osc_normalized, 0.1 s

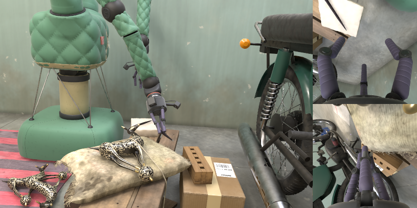R 526 -420 310, 28 -69 -66, -60 41 -69, 11. L 391 5 399, 6 -4 -100, -83 55 -7, 92. Camera 547 -1418 706, -5 96 -27, 100 7 5

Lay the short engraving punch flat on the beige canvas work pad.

[-0.018, 0.006, -0.052, 0.039, -0.113, -0.164, 1.00, 0.000, 0.000, 0.000, 0.000, 0.000, 0.000, -0.81]
